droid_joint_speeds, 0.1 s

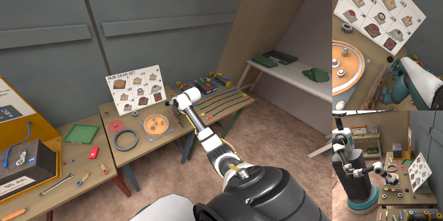R joints 21 32 93 27 -73 8, 539 -422 73, 0 1 -100, 99 -11 -1, 26, tips 16 18 106, 16 75 108, 6 43 74, -10 40 66, -22 39 60. Torso joints 305. Base. Camera 94 -49 662, 58 -39 -72, -53 -85 3

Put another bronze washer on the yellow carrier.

[-0.06, -0.08, -0.23, -0.17, 0.27, 0.12, 0.73, 0.000, 0.000, 0.000, 0.000, 0.000, 0.000, 0.000, 0.000, 0.000, 0.000, 0.000, 0.000, 0.000, 0.000, 0.000, 0.000, 0.000, 0.000, 0.00]
